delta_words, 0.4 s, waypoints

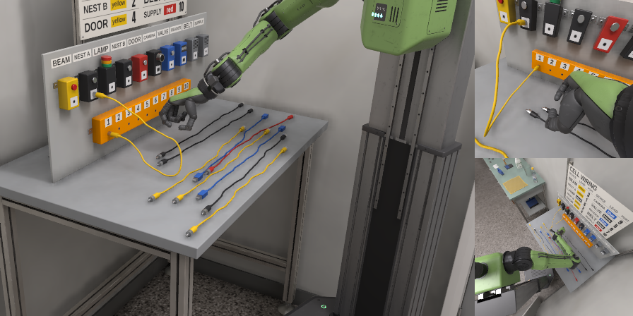R -146 585 1522, -20 92 -33, -93 -7 36, 11, tips 18 28 106, 18 65 108, 7 44 75, -10 40 66. Base. Camera 676, 2 40 92, 100 -6 0

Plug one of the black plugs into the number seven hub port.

R left 25 down 60 away 25 tipnear 7 cw 2 tipright 1 close 1t500500500i500500500m500500500r500500500 B500500500
